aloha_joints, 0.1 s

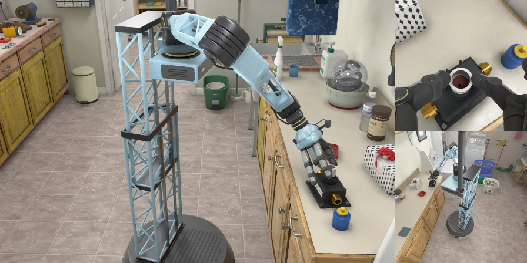R joints 57 78 48 125 19 -59 27, 702 -141 133, 68 -18 -71, -24 -97 2, 30, tips 0 -28 175, 30 97 176, 0 25 178, -30 108 171. Torso joints 843. Base. Camera 677 -1508 962, -30 83 -47, 94 33 -2
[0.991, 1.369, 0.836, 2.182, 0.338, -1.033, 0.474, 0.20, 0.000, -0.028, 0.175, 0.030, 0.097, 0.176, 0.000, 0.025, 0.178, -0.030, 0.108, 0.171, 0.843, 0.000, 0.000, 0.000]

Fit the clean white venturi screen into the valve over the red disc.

[0.989, 1.380, 0.830, 2.175, 0.327, -1.035, 0.477, 0.10, 0.000, -0.010, 0.169, 0.030, 0.097, 0.176, 0.000, -0.003, 0.166, -0.030, 0.108, 0.170, 0.843, 0.000, 0.000, 0.000]
